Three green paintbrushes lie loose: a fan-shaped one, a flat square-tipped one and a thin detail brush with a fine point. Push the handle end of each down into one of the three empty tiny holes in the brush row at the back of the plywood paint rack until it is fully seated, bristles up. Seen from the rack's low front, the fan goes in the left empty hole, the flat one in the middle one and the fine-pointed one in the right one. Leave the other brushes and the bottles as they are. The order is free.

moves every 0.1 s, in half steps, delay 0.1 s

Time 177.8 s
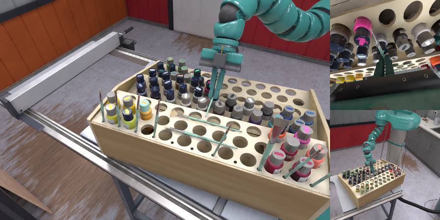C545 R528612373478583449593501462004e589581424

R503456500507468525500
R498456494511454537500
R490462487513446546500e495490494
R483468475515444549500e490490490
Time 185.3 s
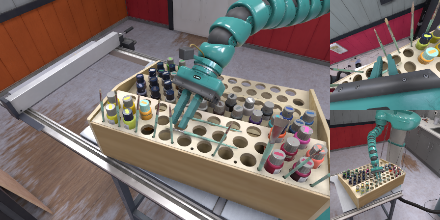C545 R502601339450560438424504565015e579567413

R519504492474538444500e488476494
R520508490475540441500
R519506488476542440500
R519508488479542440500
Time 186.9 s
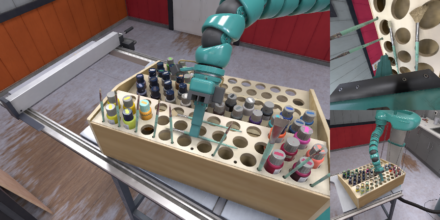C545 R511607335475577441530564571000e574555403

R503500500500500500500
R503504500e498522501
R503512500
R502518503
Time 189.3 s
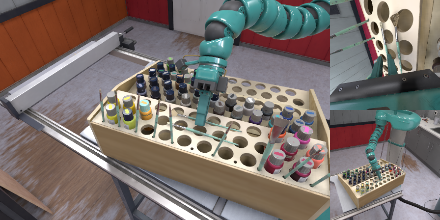C545 R516608344477571434527570566015e577576413

R506506501497498500500
R504502499
hold
hold
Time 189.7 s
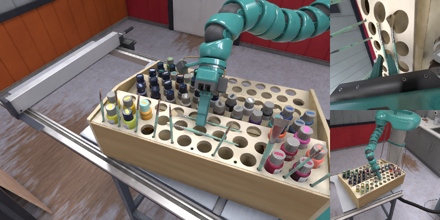C545 R516609345478570433526571565015e577579414

hold
R501504494500502500500
R498508491500504500500
R496514485500504500500
R496518482500504500500
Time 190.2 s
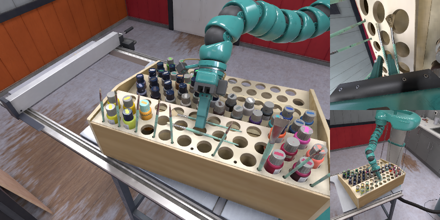C545 R515611343476570433528571565015e577580414

R496516485
R497508490
hold
hold
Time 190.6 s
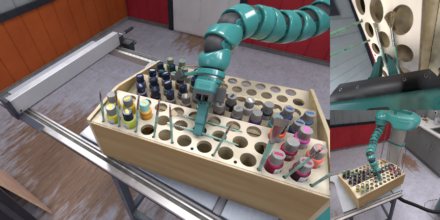C545 R514614341476570433529571564015e577580412

R502498499501500502485
hold
hold
hold
hold
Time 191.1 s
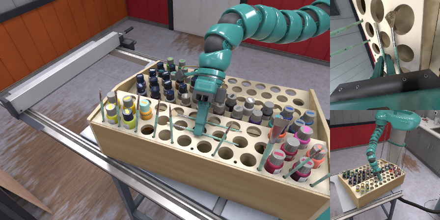C545 R514614341475571434528571565007e577580412

hold
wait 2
R504488502
R505476506501498504500
R506458511499490516500
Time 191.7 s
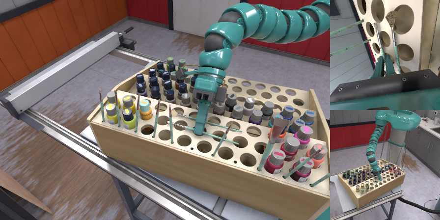C545 R515612341475571434528571565007e577579412

R507444512499484528500
R507440509502476544500
R504436502503470559500
R500438497503470566500
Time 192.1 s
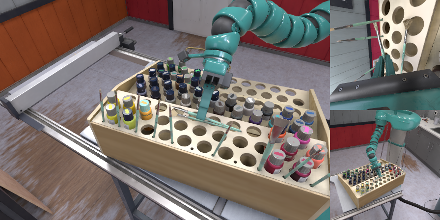C545 R515601344467564430500574567007e580582413

R499444498504472568500
R502446509508472569500
R508448519510474571500
R514452527511478570500
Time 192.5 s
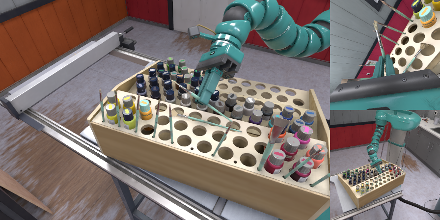C545 R515589345455548425452558566007e586589412

R514456525511480570500
R497472490510482565500
R478492446510486558500
R468508416509492544500
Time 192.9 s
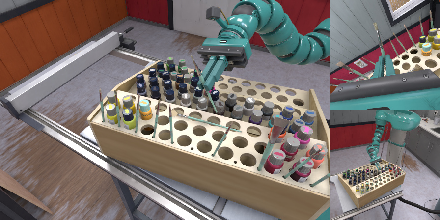C545 R516582347447530421423522560007e590597414

R467516409507496532500
R471518424504498522500
R479516443501500514500
R487514464501500507500
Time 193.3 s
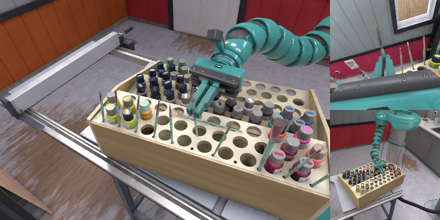C545 R509585330444522420418502557007e589597406

R494510476501500504500
R499502488
R502500493
hold
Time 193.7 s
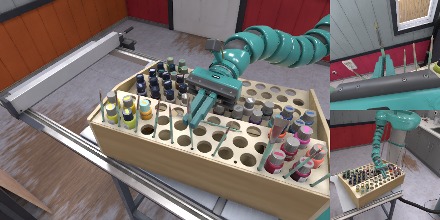C545 R507587326444520420418500557007e588596403

hold
hold
R502502499
R500504500
R500508500
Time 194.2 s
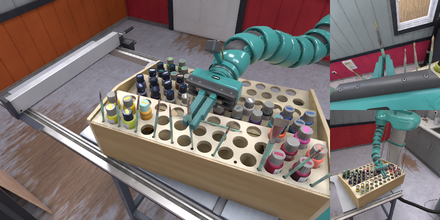C545 R507588326444520420418500557007e588596403

R503510500
R503510500
R503508500
R503510500
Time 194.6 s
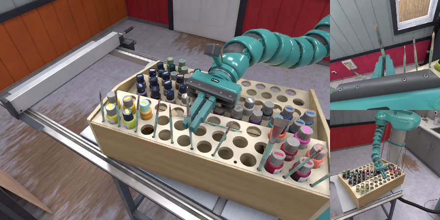C545 R507590326444520420418500557007e588597403

R503510500
hold
hold
hold
R503508500
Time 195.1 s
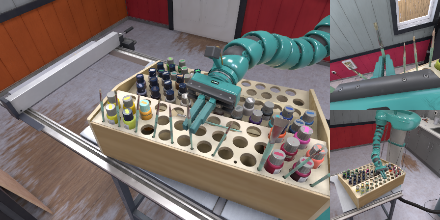C545 R507591326444520420418500557007e588599403

R503514500
R503516500
R503516500502500499510
R503510500502500499508
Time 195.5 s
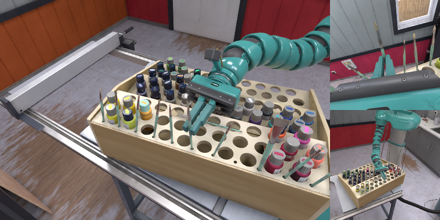C545 R507593326444520420418500557007e589600403

hold
R502502499505500496500
R502500499511500494500
R503492498517500489500
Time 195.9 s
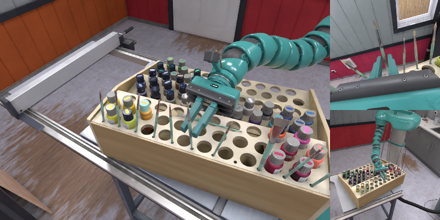C545 R507594326444523420418500557015e589600403

R502490496525500483500
R500490497528500481500
R500494500526500482500
R502490499520500487500
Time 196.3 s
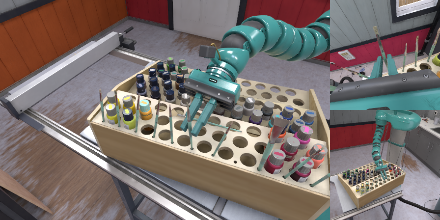C545 R507593326448542426418500557015e585588401

R503494500514500489500
hold
hold
hold
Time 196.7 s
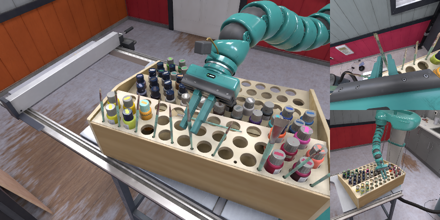C545 R507591326451551430418500557015e582579399

R503500498500500500485
hold
hold
hold
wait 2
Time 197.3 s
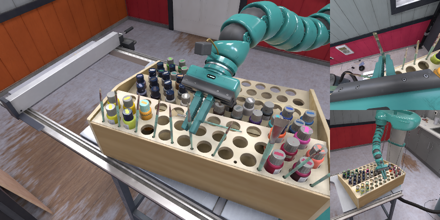C545 R507592326451551430418500557007e582579399

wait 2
R504500502497500502500
R508504507492500506500
R509514511489500509500
R509524511487500510500
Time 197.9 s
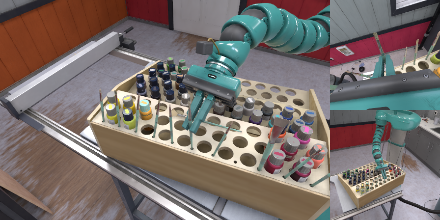C545 R507592326450548428418500557007e583582400

R507532509488500507500
R506536505494500505500
R504530502
R503522500500500500500
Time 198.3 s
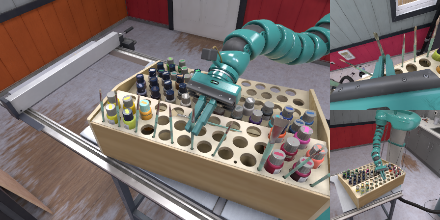C545 R508597328447539425418500558007e587594402

hold
R503506500
hold
hold
R502504499503500498510
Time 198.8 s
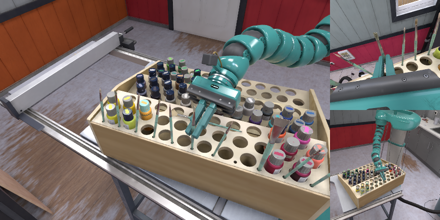C545 R509599329447538424418500558007e588596403

R502502499503500498508
R502500499
hold
hold
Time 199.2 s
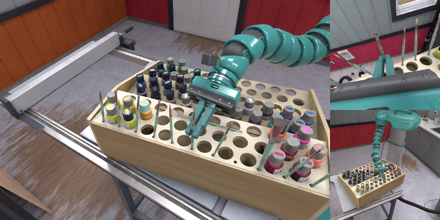C545 R509599329447539425418500558014e587595403

hold
hold
hold
hold
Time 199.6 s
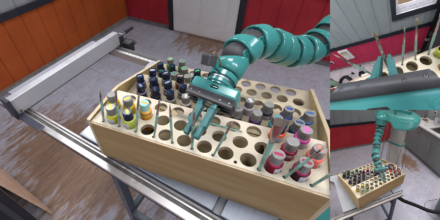C545 R508599328447539425418500558015e587595402

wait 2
R510494510
R516488521499500496500
R525484532492504481500
R526484540487508464500
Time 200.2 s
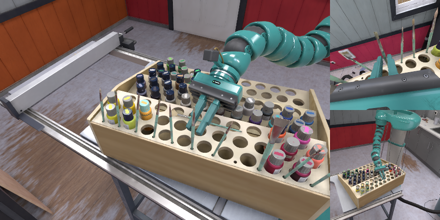C545 R511598331448540425419503558015e588596403

R521496547484512447500
R511508550482516435500
R507522551482518428500
R505526552483518427500
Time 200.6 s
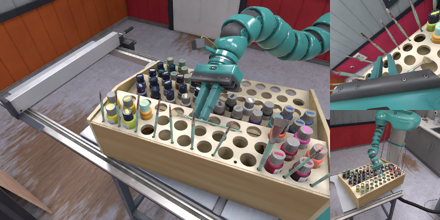C545 R514598341458550424434541563015e586593410

R502528552486520427500
R504532550489522427500
R502528544492524428500
R501526537493524429500
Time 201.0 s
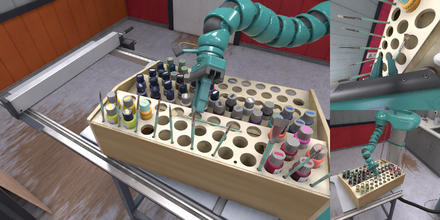C545 R515605352476560423475572564015e578587422

R501520527496522437500
R501512514498518448500e465442517
R502508506500514464500e476454506
R503504498500510477500
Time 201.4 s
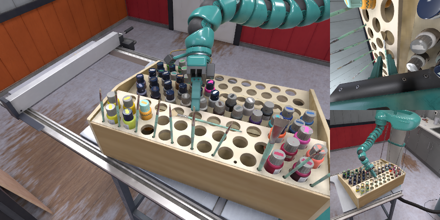C545 R514609357491564424518576562015e571575429

R503500498501504489500
hold
hold
hold
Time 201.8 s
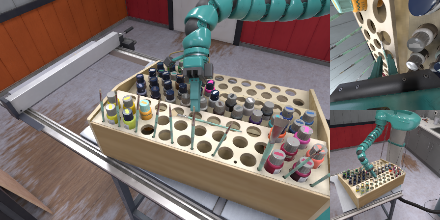C545 R514609357494565424525574562015e569570429

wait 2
R504502495504500499500
R503508490508500497500
R501512484506500498500
R500514480504500499500
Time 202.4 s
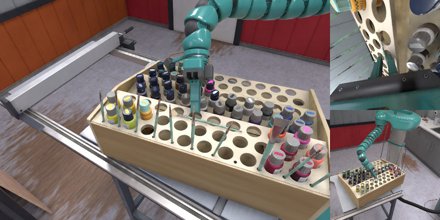C545 R514610356495567426526572564015e568567427

R502512483
R506508485
hold
R503498498
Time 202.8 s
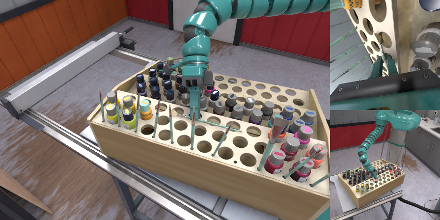C545 R514613353495568427527571565015e568564423

hold
R504498499502500499485
hold
hold
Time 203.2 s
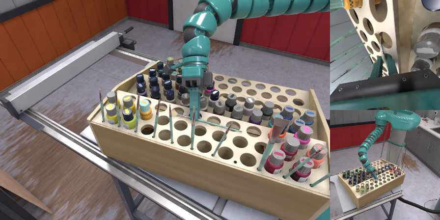C545 R514613353495569427527571565015e567563422

R504500499
hold
hold
hold
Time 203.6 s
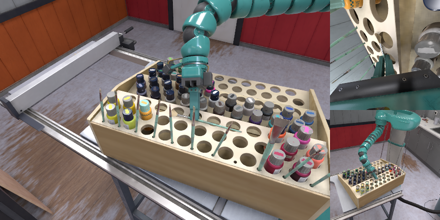C545 R513613353495569428527571566005e567562421

hold
hold
hold
R506500501
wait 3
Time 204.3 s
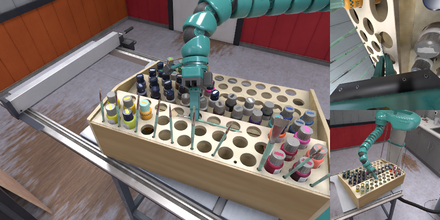C545 R513613353495569428527571565005e567563422

R505490504500500503500
R506476508501496507500
R505456514496490518500
R507446512495482529500
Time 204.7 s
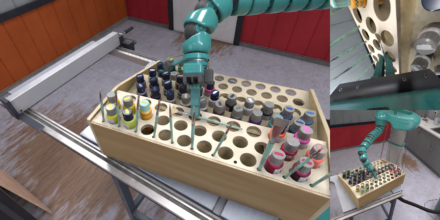C545 R514610354494569428523572566005e568562424

R519448508492478539500e523546536
R530454497492476542500e531542527
R537454489492474545500e532540515
R542458482492472549500
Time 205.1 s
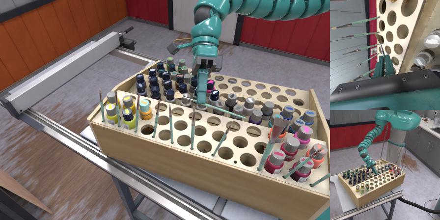C545 R518599355487563423491577564005e573569431

R547456479495472552500
R553458477495474555500
R555456473495474559500
R558458467497474561500
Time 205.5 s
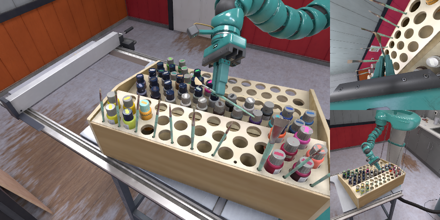C545 R528590351480553418451568555005e583581427

R558460460499474564500
R551462448500474568500
R537464433501476570500
R516476419501482563500
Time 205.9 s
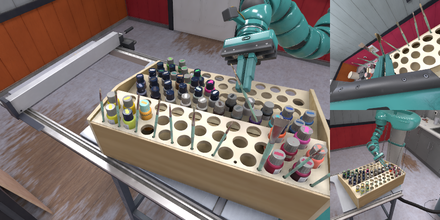C545 R538581343473540413416535542005e595590414

R492492405499486551500
R476504410501490537500
R475510426500496526500
R481510446499498516500
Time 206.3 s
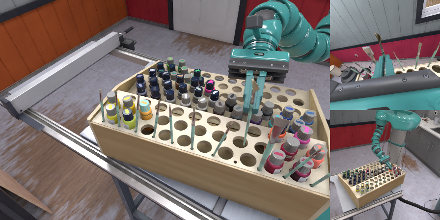C545 R535580325470532410406505533005e596591405

R490510465
R494508482500500503500e494492502
hold
hold
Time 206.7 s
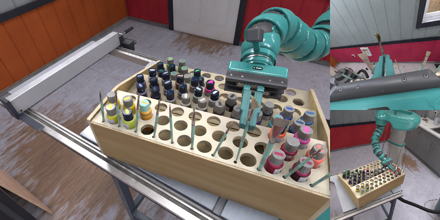C545 R533581318469529410405500532005e594589402

hold
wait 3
R502498499
R500498497
hold
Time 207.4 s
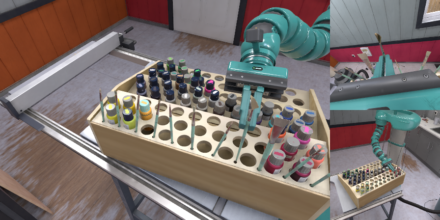C545 R533581318469530410405500533005e594589403

hold
R503498500
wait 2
R502500499
R502504499
R503508500
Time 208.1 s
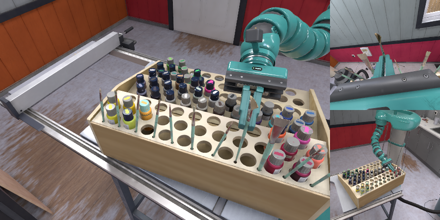C545 R532582318469530410405500533005e594589403

R503508500
R504508499
R504510499
R502510499
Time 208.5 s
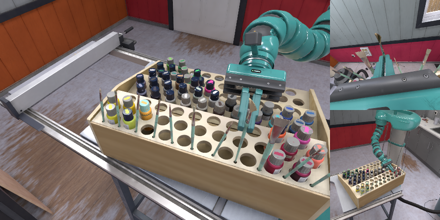C545 R532583318469529410405500533005e594590403

R502512499
hold
hold
hold
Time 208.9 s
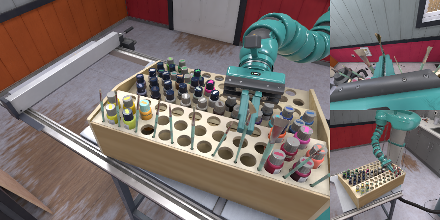C545 R533585318469529410405500533005e595592403

R502512499
R502522499
R503534500
R504542499
